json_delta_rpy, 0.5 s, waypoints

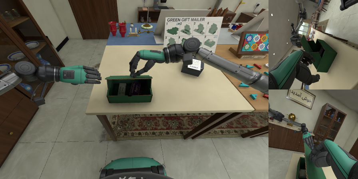R 454 -21 1001, -15 56 -81, 35 80 49, 0, tips 15 43 124, 22 52 126, 4 50 125, -13 51 122, -27 53 110. L 491 179 925, 55 -33 -77, 21 94 -26, 46, tips 15 -17 125, 21 -78 126, 4 -77 126, -13 -78 122, -27 -80 109. Base. Head -3 43. Camera 139 -4 1283, 63 -4 -77, -5 -100 1

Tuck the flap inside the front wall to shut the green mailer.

{"right": {"position": {"x": -23.7, "y": 1.2, "z": -28.3}, "rotation": {"roll": -0.6, "pitch": -11.2, "yaw": 0.4}, "thumb": {"thumb_x": 0.7, "thumb_y": 2.4, "thumb_z": -0.7}, "index": {"index_x": -0.6, "index_y": -3.5, "index_z": -1.1}, "middle": {"middle_x": 0.1, "middle_y": -0.5, "middle_z": -0.2}, "ring": {"ring_x": 0.0, "ring_y": 0.4, "ring_z": 0.1}, "little": {"little_x": -0.1, "little_y": 0.6, "little_z": 0.0}}, "left": {"position": {"x": 82.4, "y": 22.8, "z": 8.5}, "rotation": {"roll": 2.1, "pitch": 17.7, "yaw": 9.8}, "grip": 0.59, "thumb": {"thumb_x": -0.1, "thumb_y": 6.3, "thumb_z": 0.0}, "index": {"index_x": 0.0, "index_y": -6.3, "index_z": 0.0}, "middle": {"middle_x": 0.3, "middle_y": -6.4, "middle_z": 0.0}, "ring": {"ring_x": 0.0, "ring_y": -6.3, "ring_z": 0.0}, "little": {"little_x": -0.2, "little_y": -7.2, "little_z": 0.1}}, "base": {"forward": -0.1, "left": 0.1, "turn_left": 0.0}, "head": {"pan": 0.1, "tilt": 0.1}}
